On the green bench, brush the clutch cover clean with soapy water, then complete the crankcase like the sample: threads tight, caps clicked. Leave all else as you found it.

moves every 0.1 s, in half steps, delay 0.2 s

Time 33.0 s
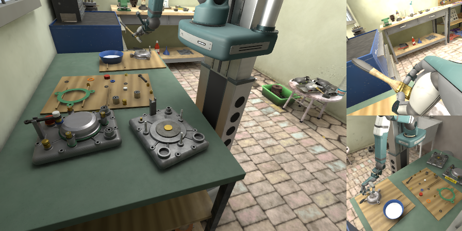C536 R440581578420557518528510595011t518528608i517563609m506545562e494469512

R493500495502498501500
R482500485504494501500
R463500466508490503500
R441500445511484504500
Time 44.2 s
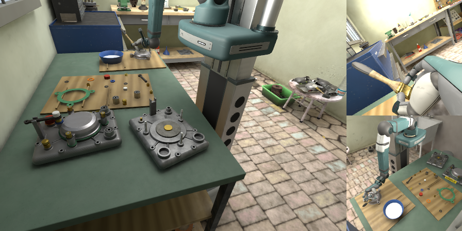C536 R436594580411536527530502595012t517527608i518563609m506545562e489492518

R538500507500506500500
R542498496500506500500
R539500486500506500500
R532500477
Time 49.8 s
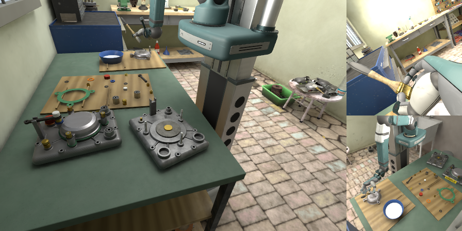C536 R440579578411536528531502595011t516528608i518563609m506545562e492477515

R450502456501486496500
R432504441504482495500
R421502431504480495500t501511493i502485492
R416504427504478495500
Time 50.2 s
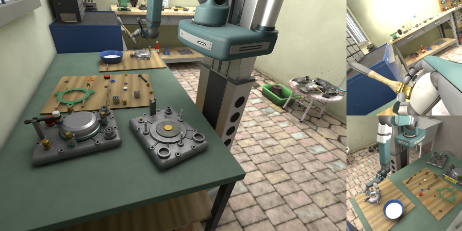C536 R432579571410537523525501597011t516528608i518563609m506545562e489477513

R414504425504478495500
R416504425505478498500
R421510429505478498500
R429520436503482497500
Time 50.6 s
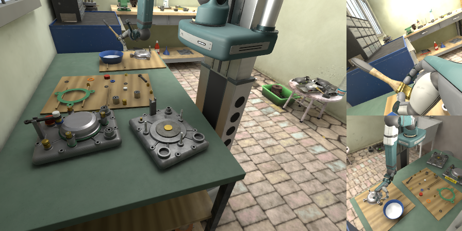C536 R416580556409540510509497600011t517528608i518563609m506545562e480478506

R452538457503488497500
R473552480503494499500
R491560495500498500500
R497560501
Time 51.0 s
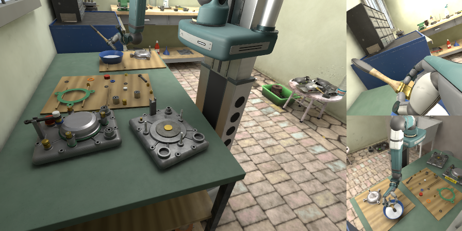C536 R403586545409541501498494600011t517528608i518563609m506545562e473483501

R502556501
R502548501
R501530496
R502512494
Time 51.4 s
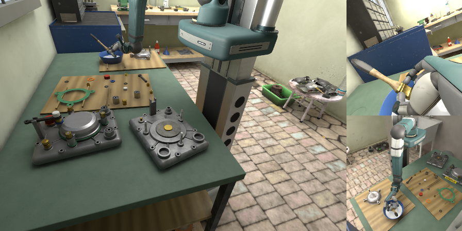C536 R403598545409541501498494600011t517528608i518563609m506545562e470494502

R503500492
R503498492
R499498497
R499500504
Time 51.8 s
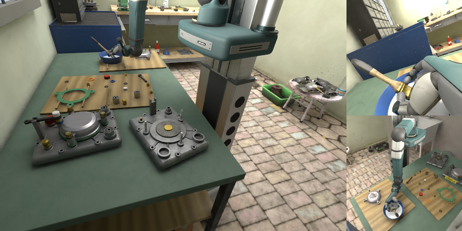C536 R403600544409541500498494600011t517528608i518563609m506545562e470498502

R499500508
R499496508
R501478504
R500460500
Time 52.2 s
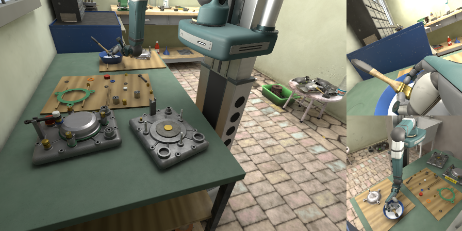C536 R403600545409541500498494600011t517528608i518563609m506545562e470498502

R501446498
R499442496
R499448496
R499458496
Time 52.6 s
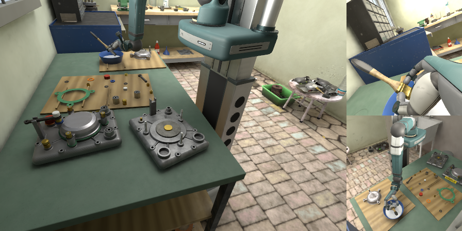C536 R403592545409541501498494600011t517528608i518563609m506545562e471491501

R499476497
hold
hold
hold
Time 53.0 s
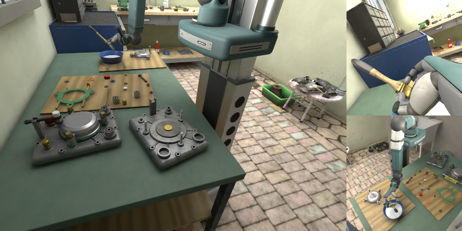C536 R403585544409541500498494600011t517528608i518563609m506545562e472483500

hold
hold
hold
hold
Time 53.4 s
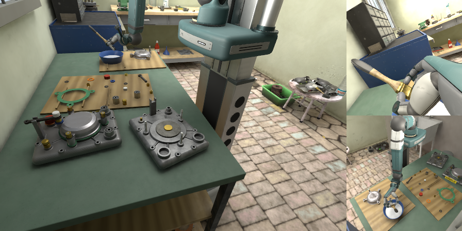C536 R403585544409541500498494600011t517528608i518563609m506545562e472483500

R505488504
R515478512499504502500
R542480530499510504500
R567490550500516506500
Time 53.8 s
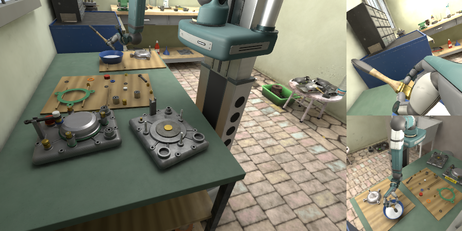C536 R403583545409541501498494600011t517528608i518563609m506545562e472483500

R580496561500520506500
R583498564499520508500
R586498563499522508500
R586498563499522508500
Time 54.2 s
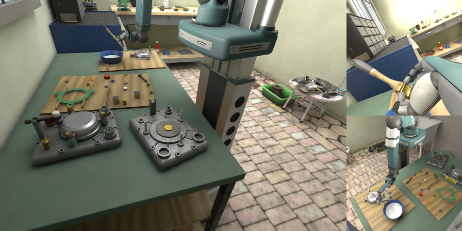C536 R417581555408537511510495599011t517528608i518563609m506545562e478480505

R584498562499520508500
R581498559500520506500
R564498546501516504500
R542498530501510504500
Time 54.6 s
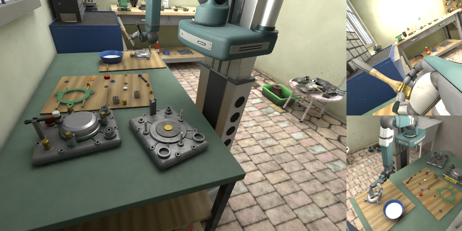C536 R434581568408532524524497597011t517528608i518563609m506545562e486481512

R520500516
R508500507500502500500
hold
hold
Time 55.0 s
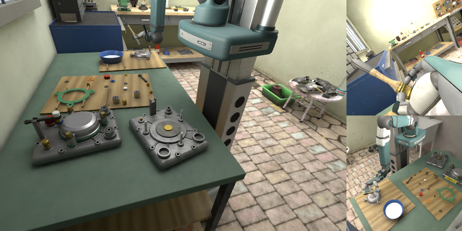C536 R441580574409530530531497595011t517528608i518563609m506545562e490482516

R502514501
R502530501
R503544503
R505548504502502501500
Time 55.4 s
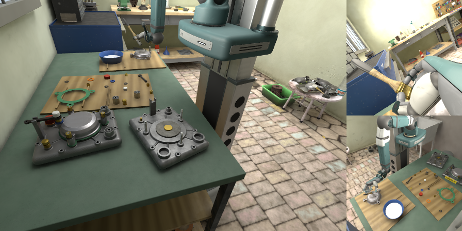C536 R442582574410530530531497595011t517528608i518563609m506545562e491483516

R504542501
R502530501500500500500
R500520500
R502514501
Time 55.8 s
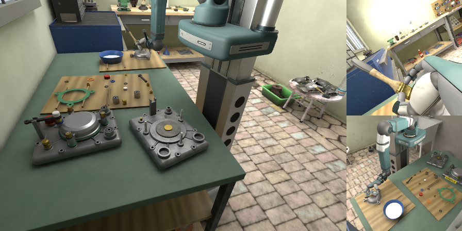C536 R442591575410530531531497595011t517528608i518563609m506545562e490492518

hold
hold
hold
R510504497500502500500
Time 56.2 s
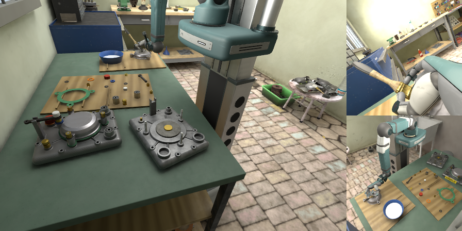C536 R442593575410530531531497595011t517528607i518563609m506545562e490495519

R520508497
R525506507500504500500
R521502518500506500500
R501500526
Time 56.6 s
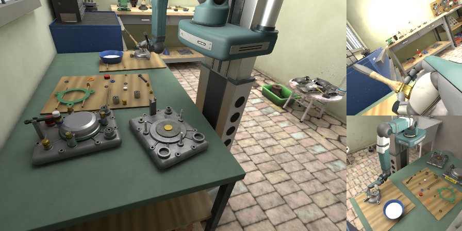C536 R445594574410530532533497594011t517528607i517563609m506545562e490495519

R480500525500500500500
R465500519500496500500t499510494i503485491
R460500511500496500500
R460500498502494501500
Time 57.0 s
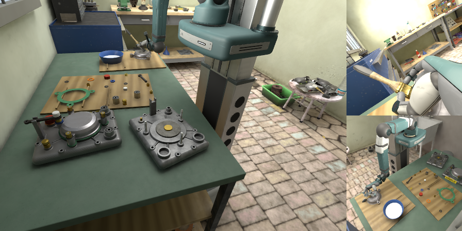C536 R444594579411530533534497594011t517528607i517563609m506545562e491496520

R464500489500494500500
R474500478500494500500
R485500471
R501502468500496500500
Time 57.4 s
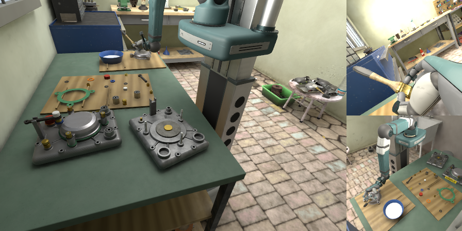C536 R436594579409530529530497595011t517528607i517563609m506545562e488497519

R512500468
R525500471499500502500
R535500479501504503500
R539500491502506501500
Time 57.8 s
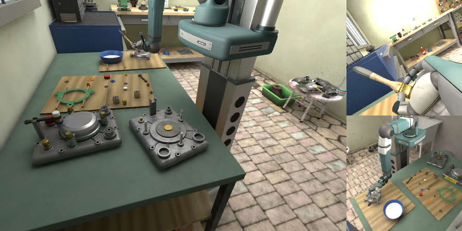C536 R437594572409530527528497596011t517528607i517563609m506545562e487496517

R540500502500506500500
R534500512500506500500
R527500520500506500500
R513500528500506500500
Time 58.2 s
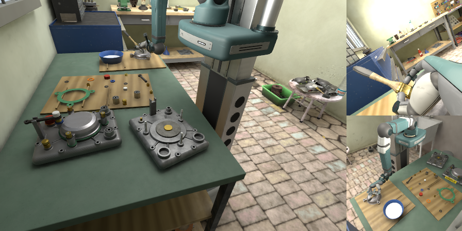C536 R445594571410530531532497595011t517528607i517563609m506545562e489495519

R501500532
R485500531
R475500527500498500500
R465500519500496500500
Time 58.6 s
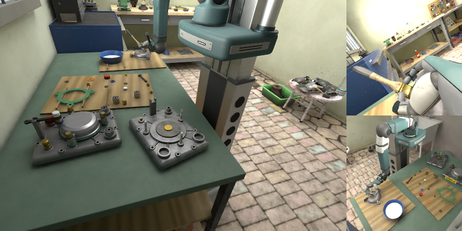C536 R447595577411530534534497594011t517528607i517563609m506545562e492495520

R460500511500494500500
R460500500500494500500
R464502489500494500500
R474500478500494500500
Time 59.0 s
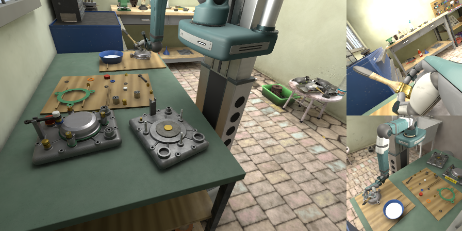C536 R440594580410530531532497595011t517528607i517563609m506545562e490497520

R486500474500496500500
R505500485
R522500497501502503500
R534500500501506503500
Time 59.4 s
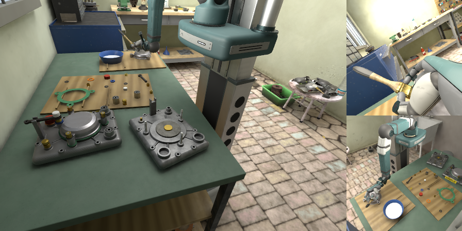C536 R435595576409530528528497596011t517528607i517563609m506545562e487497518

R540502495500506500500
R539500491500506500500
R536500488500504500500
R521500488
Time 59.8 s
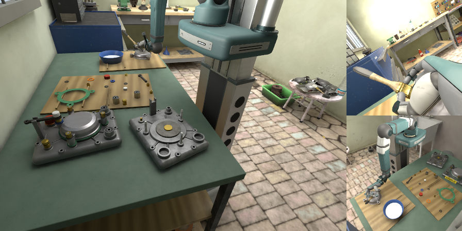C536 R442595576410530531532497595011t517528607i517563609m506545562e489496519

R503500492
R483500500500498500500
R468500507500496500500t499509495i503484490
R460500511500496500500
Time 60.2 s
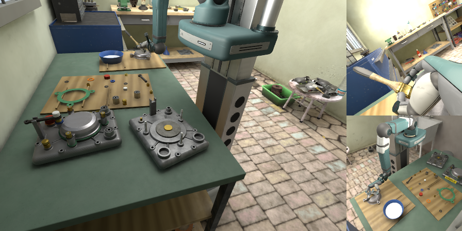C536 R445595574410530532533497594011t517528607i517563609m506545562e491495520

R462500512500496500500
R468500512500496500500
R476500513
R494500517500500500500
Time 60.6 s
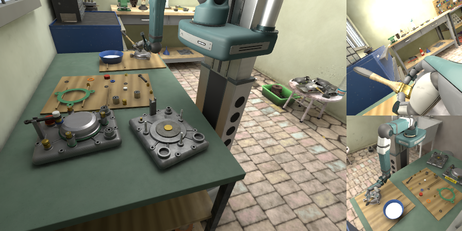C536 R438595576409530529530497595011t516528608i517563609m506545562e488496518

R512500521500504500500
R528500516500506500500
R537500509500506500500
R540500495502506501500
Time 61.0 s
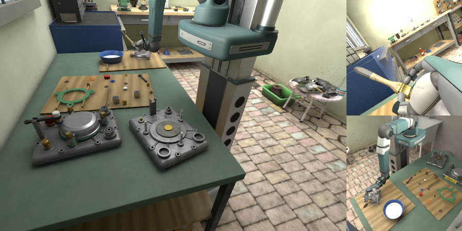C536 R438595580410530530531497595012t516527608i518563609m506545562e488497519

R541500487
R534502476500504500500
R521500471
R507500469499498502500
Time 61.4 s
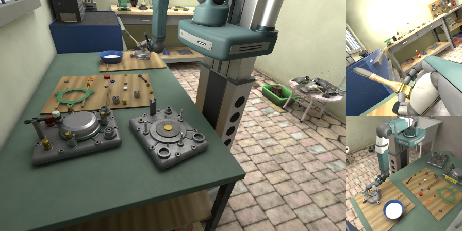C536 R446595578411530534534496594011t516527608i518563609m506545562e491496520

R492500469500496500500
R477502475500494500500
R466500481502492501500
R460500492
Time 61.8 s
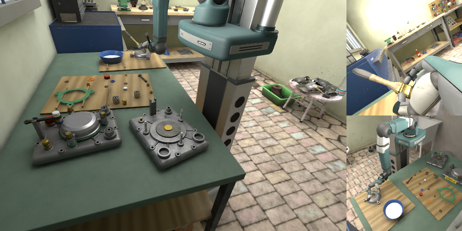C536 R447595572410530532533497594011t516527608i518563609m506545562e491495520

R456500503500494500500
R460500516
R466500524500498500500
R479500529
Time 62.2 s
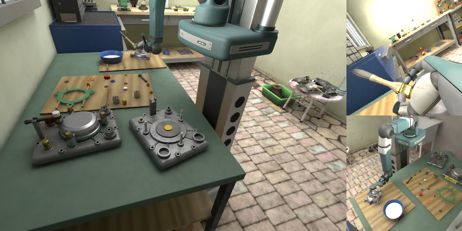C536 R438595571409530528528497596011t516527608i518563609m506545562e487496518

R491500531500502500500
R509500529500504500500
R520500526500506500500
R532500518500506500500
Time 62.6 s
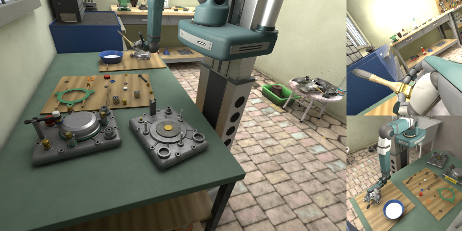C536 R435595577409530528528497596011t515527608i518563608m506545562e487497518

R540500508499506502500
R543500494499506502500
R541500485500504500500
R530500477
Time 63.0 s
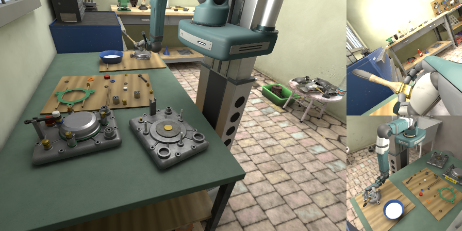C536 R441595580410530532533497594011t515527608i518562608m506545562e490497520

R516500472t501511493i503485492
R505500470502498501500
R496502471502496501500
R479502482500496500500
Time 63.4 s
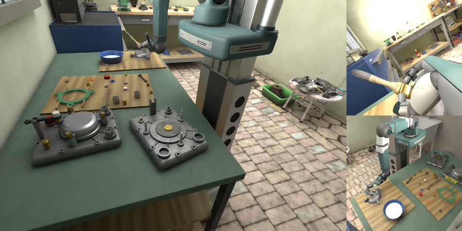C536 R447595575411530533534497594011t515527608i518562608m506545562e491495520

R465500496499494502500
R459498507499494502500
R462500512500496500500
R472500518
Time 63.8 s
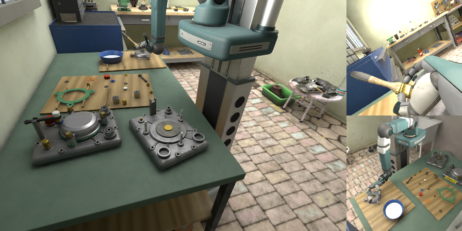C536 R442595572409530530531497595011t515527608i519562608m506545562e489496519

R485500524
R505500523500504500500
R519500519
R517500511500504500500t503511494i502486493
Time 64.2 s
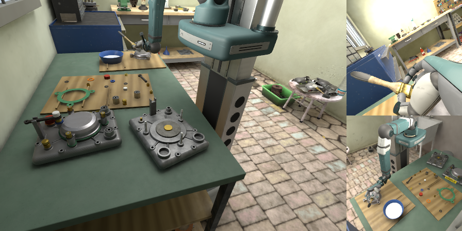C536 R437595576409530529529497596011t515527608i519562608m506545562e488497518

hold
hold
hold
R514500497500502500500
